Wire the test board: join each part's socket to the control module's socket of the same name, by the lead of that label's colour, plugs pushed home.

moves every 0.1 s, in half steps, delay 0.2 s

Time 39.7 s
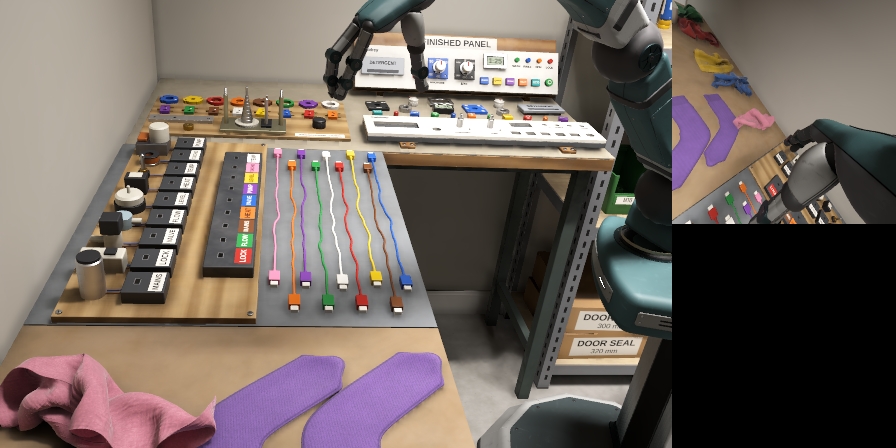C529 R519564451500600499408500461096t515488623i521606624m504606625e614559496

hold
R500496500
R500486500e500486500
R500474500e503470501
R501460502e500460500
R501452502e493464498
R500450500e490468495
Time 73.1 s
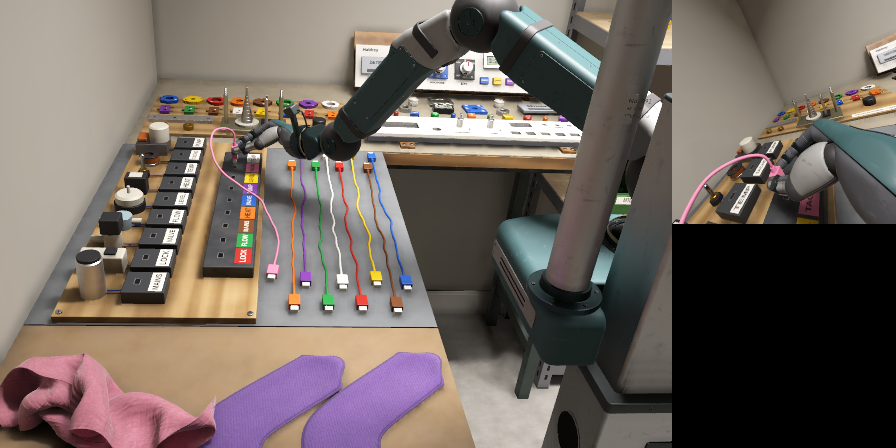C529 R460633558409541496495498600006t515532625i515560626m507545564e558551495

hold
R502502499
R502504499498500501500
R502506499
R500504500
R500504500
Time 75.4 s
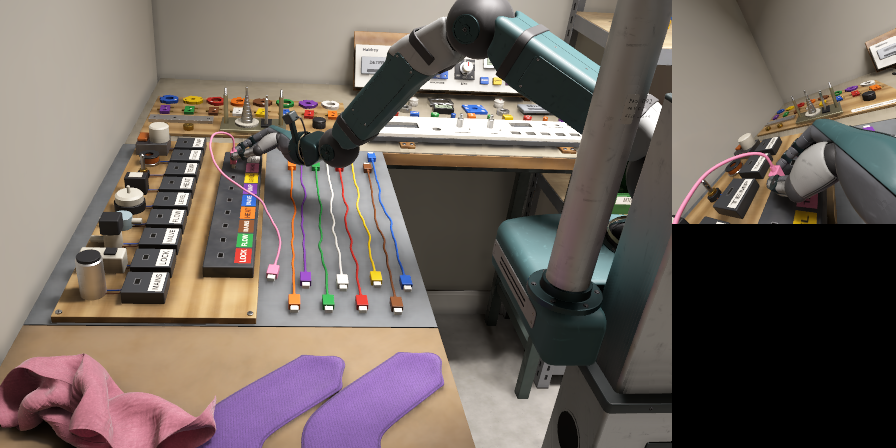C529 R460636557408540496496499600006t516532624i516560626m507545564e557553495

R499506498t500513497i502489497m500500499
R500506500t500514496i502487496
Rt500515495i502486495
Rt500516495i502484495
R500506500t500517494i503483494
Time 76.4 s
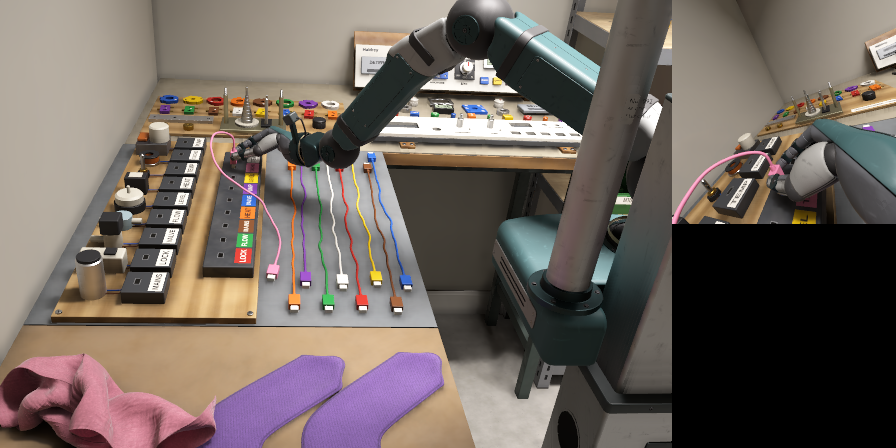C529 R460636557408540496496499600004t517533624i515560626m507545563e557553495

hold
R497514499
R497516499
hold
R499518498
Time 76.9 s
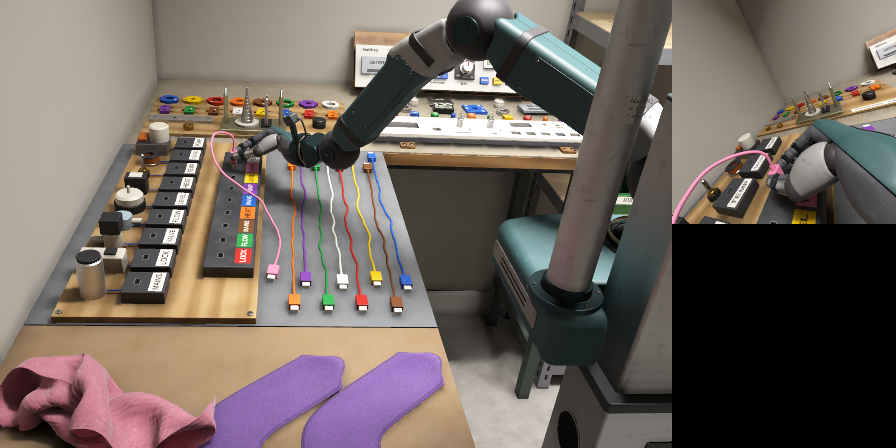C529 R460637557408539497496498600004t517533624i516560626m507545563e557554496

hold
Rt499524490
hold
hold
R499508498t499513496i502487496
R500498500t500500501i500499500
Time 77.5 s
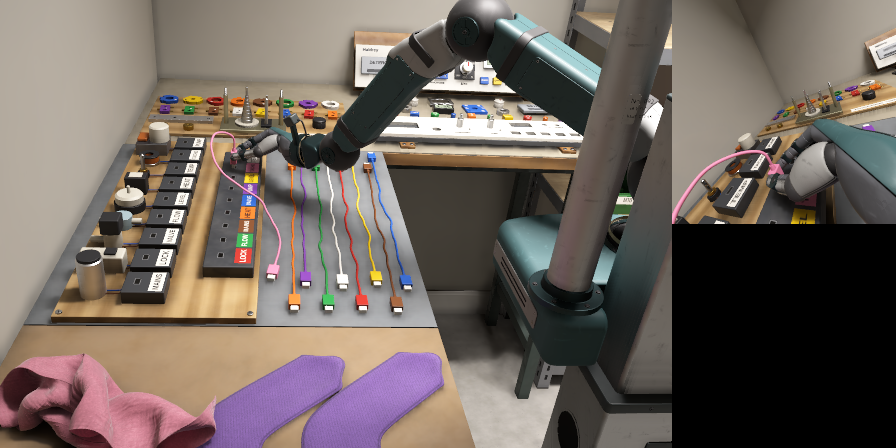C529 R460637557408539497496498600004t517533624i516560626m507545563e557554496

R500498500t500498500i499502500
Rt500497500i499504500
Rt500494499i500508499m500500502
R500498500t499494500i500507499m500500504
R500492500t499497500i500503499m500499504
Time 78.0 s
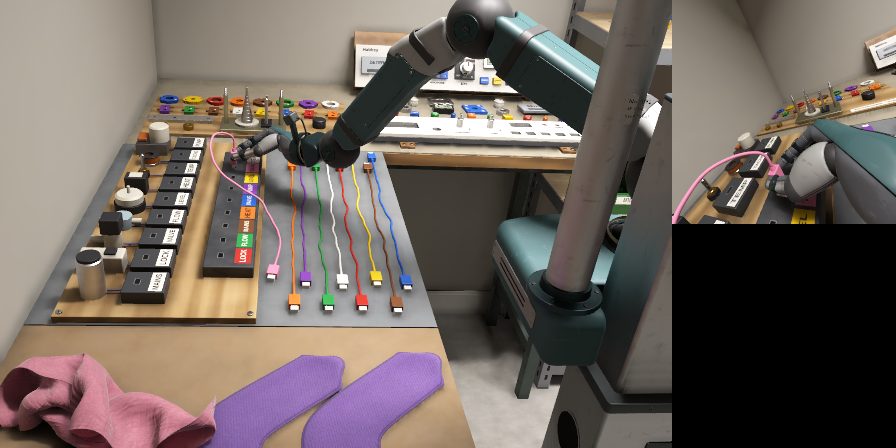C529 R460637557409540496496499600009t517530625i515563626m507545563e557553495

R500484500t499500500m500498508
R498480501t499501500i500498500m500499507
R498482501m500499504
Rm500500502
R500496500m499501502
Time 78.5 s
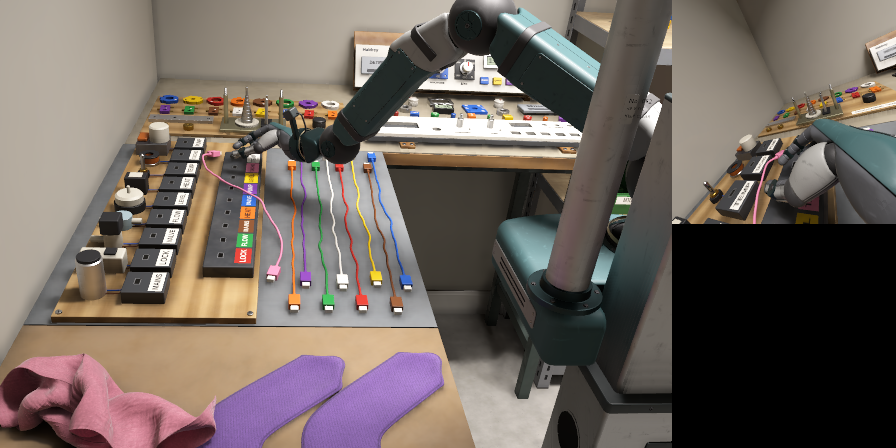C529 R460634557409540496496499600014t516526624i515568625m507543572e558551495

hold
hold
R502500499t500505500i500495500
hold
Rt500505500i500495500
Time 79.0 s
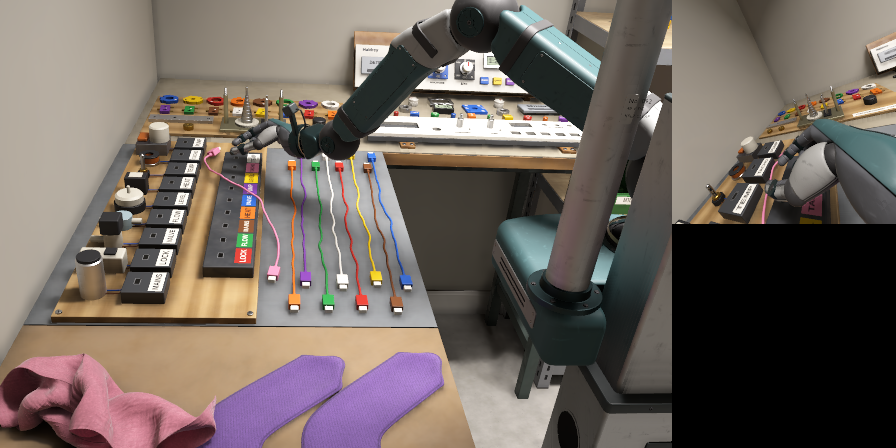C529 R460632557409540496495499600014t516527624i516567625m506544574e558550494

Rt499505500i500495500
Rt499505500i500495500
Rt499505500i500495500
Rt501504499i501495499m500500499
Rt500501500i500499500m501500500
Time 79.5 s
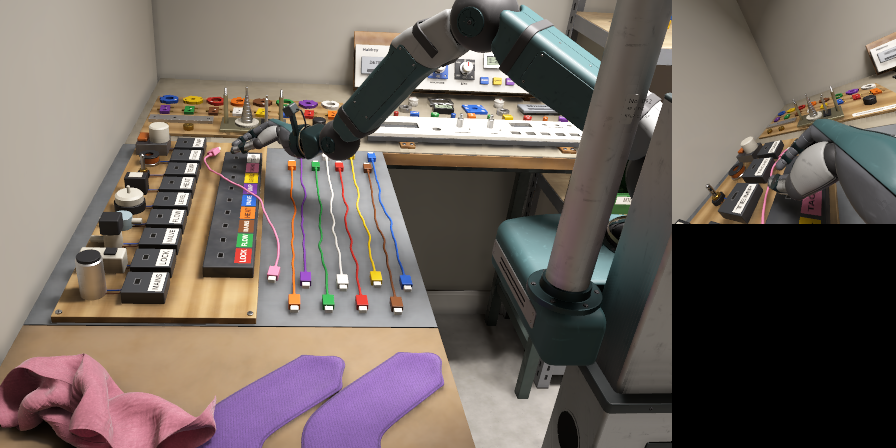C529 R460633557409540496496499600001t515535625i516558626m506544574e558550494

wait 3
R500500500t500501500
R500502500m499500500
hold
R500504500
R500508500
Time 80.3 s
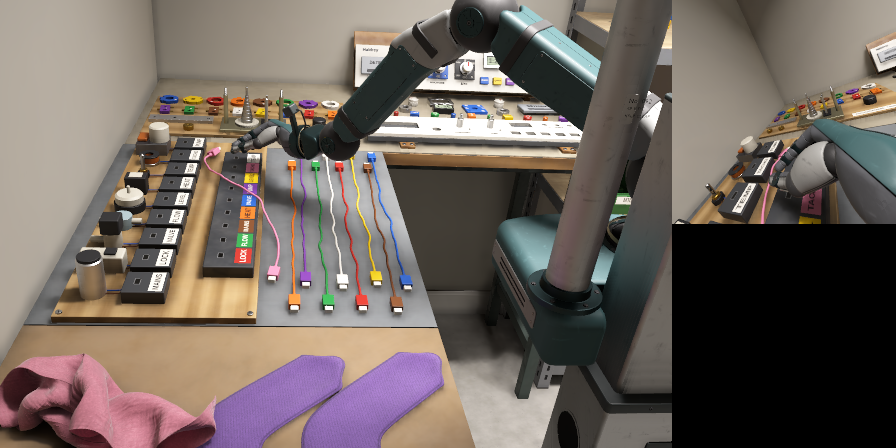C529 R460633557409540496495499600000t515537625i516557626m506544574e558550495

R500512500
R500512500
R500512500
R500512500
R500512500
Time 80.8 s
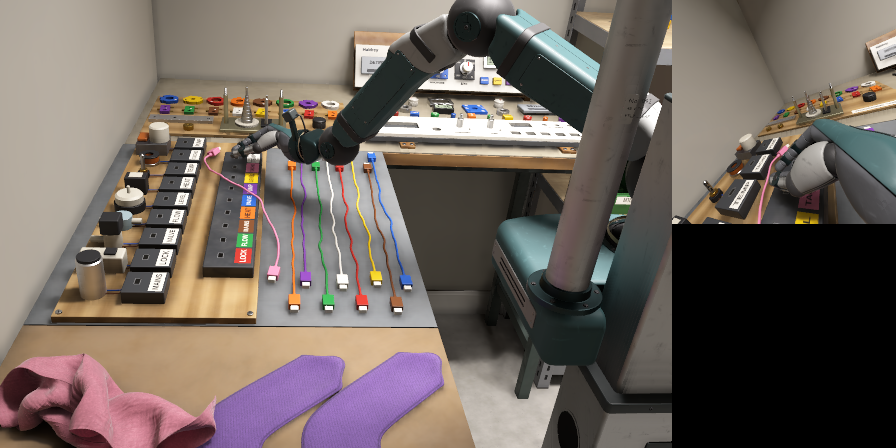C529 R460636557409540496495499600000t515537625i516557626m506544574e557552495

R500510500
R502508499
hold
R501500502
R499494503
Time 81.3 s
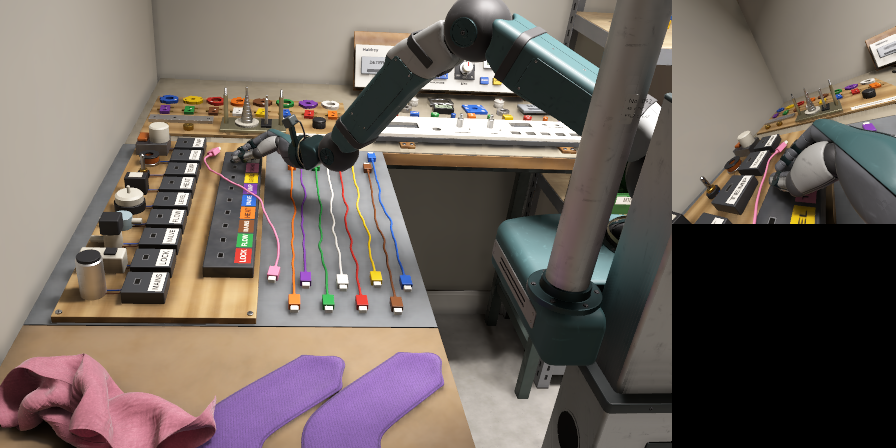C529 R460638557408540496495499600000t515537625i516557626m506544574e557554496

R500490500
R502484499
R502482499
R500488500
hold
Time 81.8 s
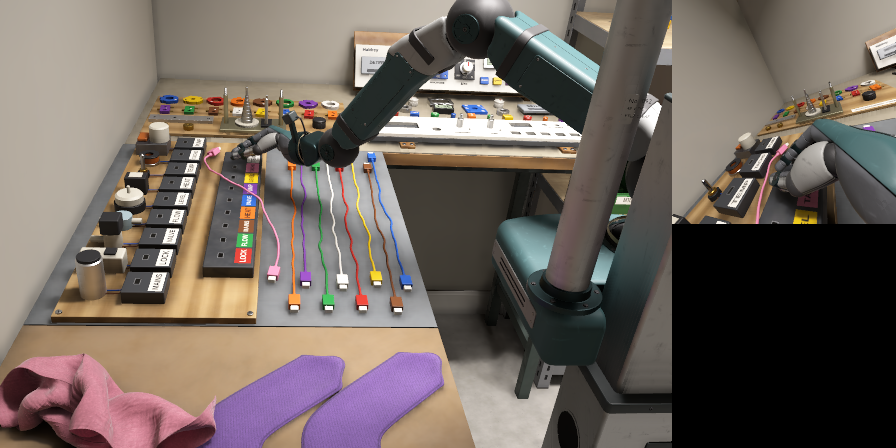C529 R460635557409540496496499600000t515537625i516557626m506544574e557552495

hold
Rt500490500i499509500
R502500499
hold
hold
R500496500
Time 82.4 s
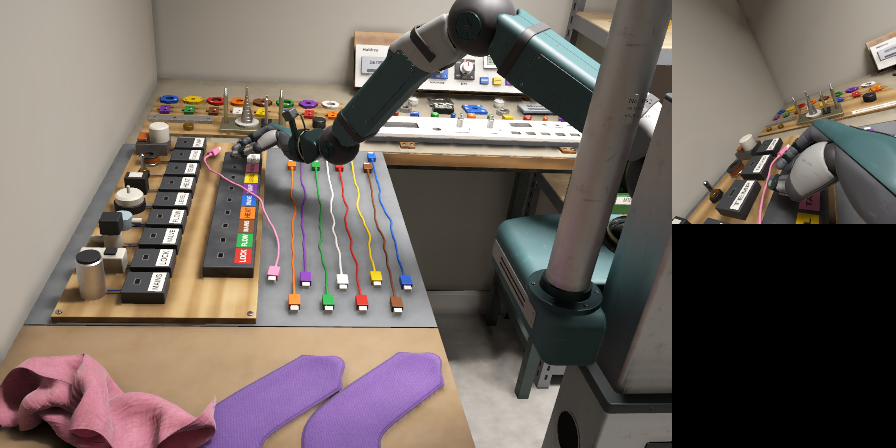C529 R460635557409540496495499600007t515531625i515562626m506544574e557552495

hold
R502496499
hold
hold
hold
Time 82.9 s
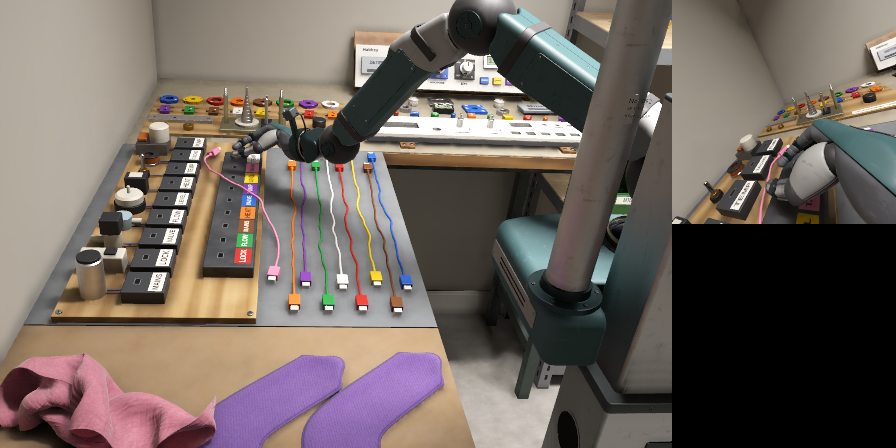C529 R460634557409540496495499600012t515528624i515565626m506544574e558551495

R504496500t500499500i500502500
R513490501500502500500
R523482500
R532476499500504500500t500499500
R546460498500504500500
R557442494500506500500
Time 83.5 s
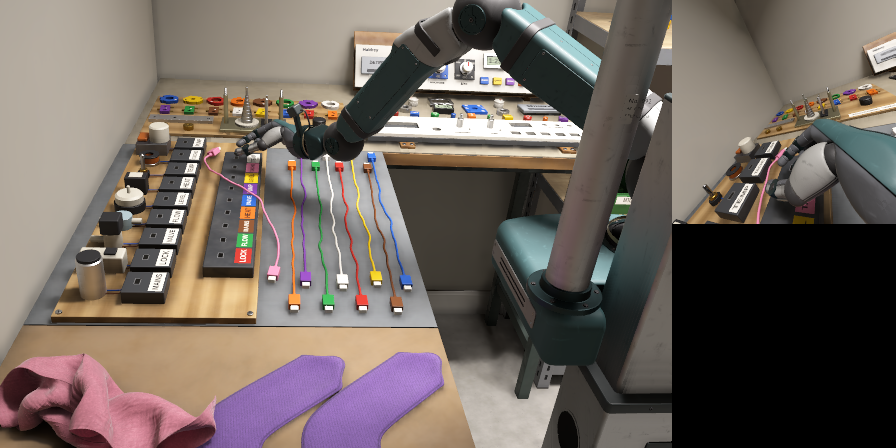C529 R462632557408540497496499600013t515527624i515566626m506544574e559548495

R566418488498506501500
R569406479495506498500
R574412464482506492500
R575430449465510487500
R569458438448514481500
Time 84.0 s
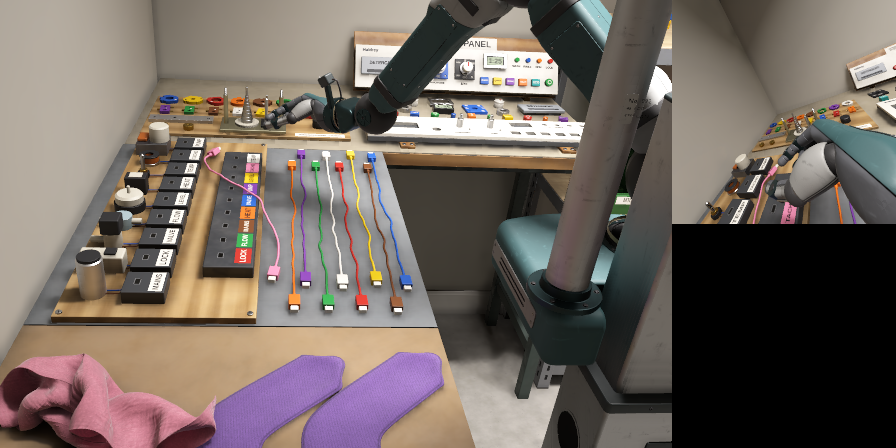C529 R480613554409541501502502600014t515527624i515566626m506544574e576525485

R561488433437516474500
R555500431436520470500
R557502428437524468500
R556502426440526464500
R556502426443528461500
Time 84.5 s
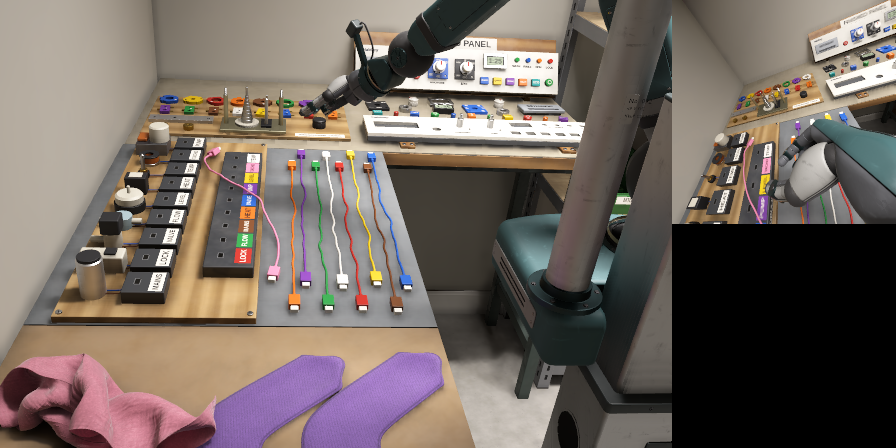C529 R496606539416554491518543588014t515527624i515567626m506544574e590512473

R555502429446530456500
R554502427449532453500
R555502424454532449500
R556502426459532447500
R554504427464530443500
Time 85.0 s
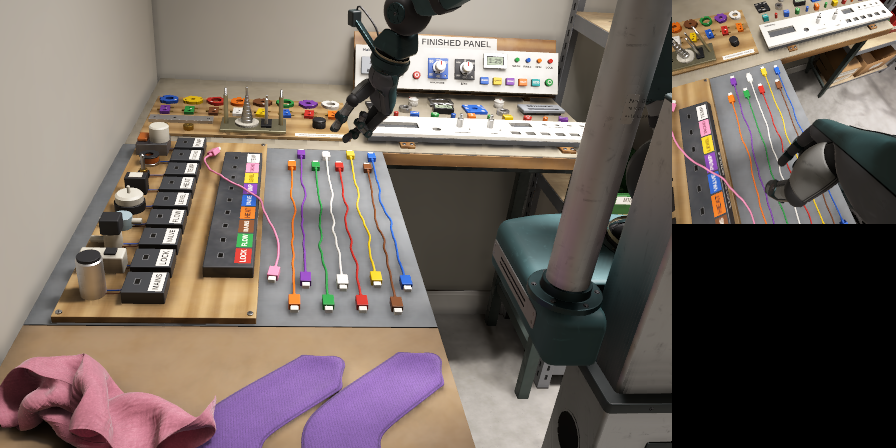C529 R514607517438575478563565544014t515527624i515567626m506544574e594509467

R554504427469530439500
R553504425474528435500
R553504429480524433500
R544504441485518442500
R534502453492512454500
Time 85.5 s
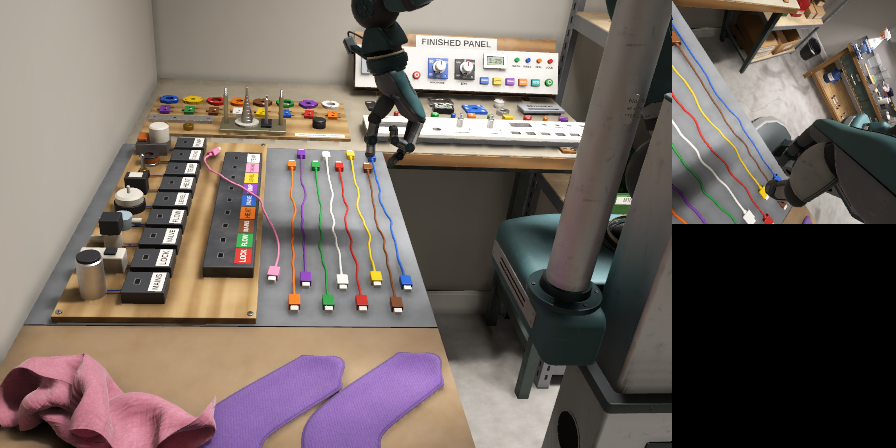C529 R530609497476591468596528506014t515527624i515567626m506544574e584513469

R520502473496506472500
hold
hold
hold
B499500500
